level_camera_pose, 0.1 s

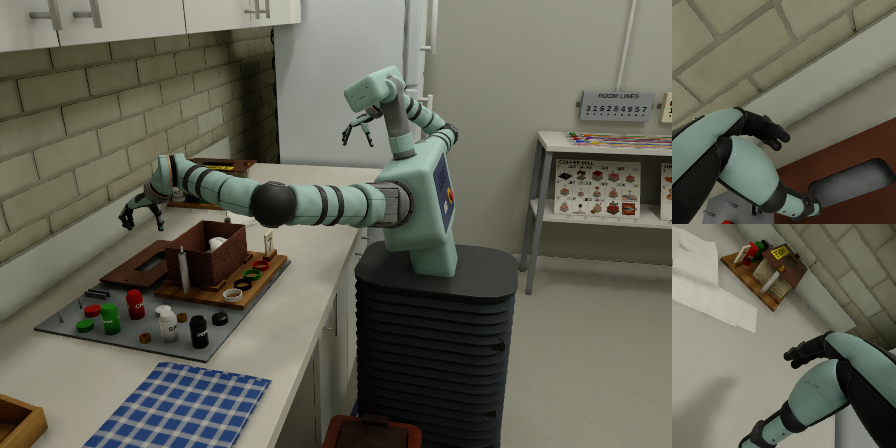R 74 447 1845, 0 100 0, -95 0 30, 81, tips 13 -10 103, 18 89 104, 3 90 105. L -480 496 1207, -6 97 25, 100 8 -5, 62, tips 13 -2 105, 20 -77 106, 5 -77 105. Base. Camera 640, 0 38 93, 100 1 0
R519612711500600500405500530081t500500500i500500500m500500500 L380624552494597525600508495062t500500500i500500500m500500500 B500500500

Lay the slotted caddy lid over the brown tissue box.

L373632559495599516599507486062
